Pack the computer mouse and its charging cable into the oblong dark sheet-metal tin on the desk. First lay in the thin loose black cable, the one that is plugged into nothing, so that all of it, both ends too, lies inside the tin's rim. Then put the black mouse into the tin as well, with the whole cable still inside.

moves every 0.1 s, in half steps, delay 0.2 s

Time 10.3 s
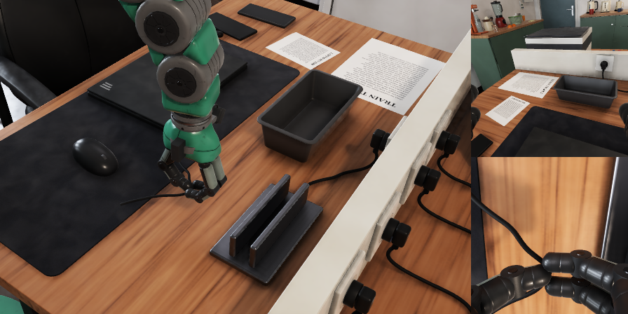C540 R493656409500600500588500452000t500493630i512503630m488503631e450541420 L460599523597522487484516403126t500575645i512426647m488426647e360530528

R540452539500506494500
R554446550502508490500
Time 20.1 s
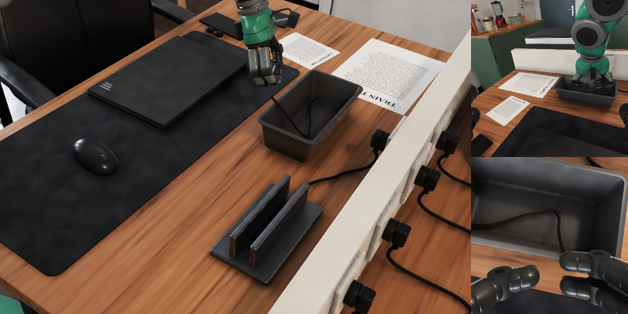C540 R531646479534592480461494408016t500483629i512516630m488516631e463564452 L460599523597522487484516403126t500575645i512426647m488426647e360530528

R503506500501512501500
hold
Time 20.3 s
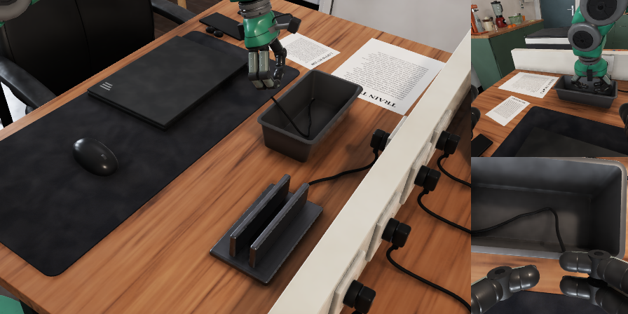C540 R531647479531593478454495411016t500483629i512516630m488516631e466566452 L460599523597522487484516403126t500575645i512426647m488426647e360530528

hold
hold
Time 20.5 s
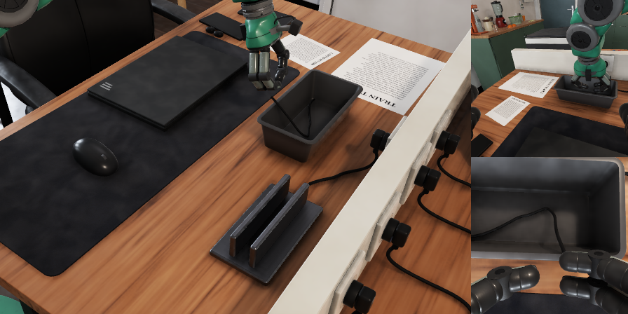C540 R532648479530593478452495412016t500483629i512516630m488516631e466566452 L460599523597522487484516403126t500575645i512426647m488426647e360530528

R507506499
R513512496
R514516495
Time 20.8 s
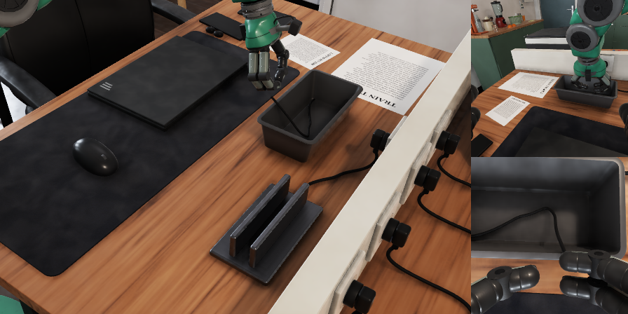C540 R532648479531593478452495412016t500483629i512516630m488516631e466567452 L460599523597522487484516403126t500575645i512426647m488426647e360530528

R516514493501498499500
R516512490
